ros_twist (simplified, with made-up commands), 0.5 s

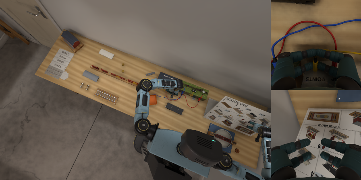R 405 -574 181, 34 -34 -88, 6 94 -34, 21, tips 19 -19 109, 19 19 109, -19 19 109, -19 -18 109. L 471 85 15, -1 0 -100, 0 100 0, 0, tips 19 6 108, 19 -5 108, -19 -12 108, -19 9 109. Base. Camera 47 277 1294, 23 9 -97, 39 -92 1

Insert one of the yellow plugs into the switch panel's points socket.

right_twist: {linear: {x: 0.004, y: 0.000, z: -0.002}, angular: {x: 0.00, y: 0.00, z: 0.00}}
right_gripper: {position: 0.021}
right_thumb: {thumb_x: 0.000, thumb_y: 0.000, thumb_z: 0.000}
right_index: {index_x: 0.000, index_y: 0.000, index_z: 0.000}
right_middle: {middle_x: 0.000, middle_y: 0.000, middle_z: 0.000}
right_ring: {ring_x: 0.000, ring_y: 0.000, ring_z: 0.000}
left_twist: {linear: {x: -0.020, y: 0.001, z: 0.000}, angular: {x: 0.00, y: 0.00, z: 0.00}}
left_gripper: {position: 0.000}
left_thumb: {thumb_x: 0.000, thumb_y: 0.000, thumb_z: 0.000}
left_index: {index_x: 0.000, index_y: 0.000, index_z: 0.000}
left_middle: {middle_x: 0.000, middle_y: 0.000, middle_z: 0.000}
left_ring: {ring_x: 0.000, ring_y: 0.000, ring_z: 0.000}
cmd_vel: {linear: {x: 0.001, y: 0.000}, angular: {z: -0.001}}
